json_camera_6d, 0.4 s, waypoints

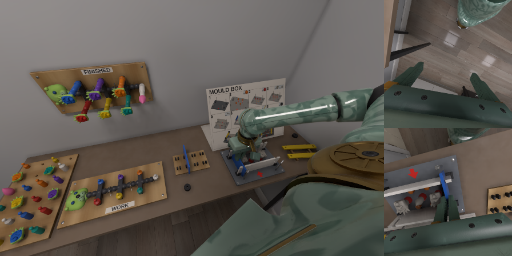R 199 126 606, 1 71 70, -96 19 -19, 5. L -463 452 182, 0 70 71, 47 63 -62, 110. Base. Head -36 44. Camera 581, 0 -72 -70
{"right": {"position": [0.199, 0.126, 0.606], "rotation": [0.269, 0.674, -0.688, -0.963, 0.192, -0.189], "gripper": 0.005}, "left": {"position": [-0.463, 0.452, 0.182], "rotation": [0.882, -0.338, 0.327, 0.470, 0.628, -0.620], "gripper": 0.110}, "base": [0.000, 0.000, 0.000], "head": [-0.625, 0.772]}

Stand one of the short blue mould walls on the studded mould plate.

{"right": {"position": [0.199, 0.126, 0.606], "rotation": [0.269, 0.675, -0.687, -0.963, 0.191, -0.189], "gripper": 0.016}, "left": {"position": [-0.463, 0.452, 0.181], "rotation": [0.883, -0.338, 0.327, 0.470, 0.628, -0.620], "gripper": 0.110}, "base": [0.000, 0.000, 0.000], "head": [-0.625, 0.772]}
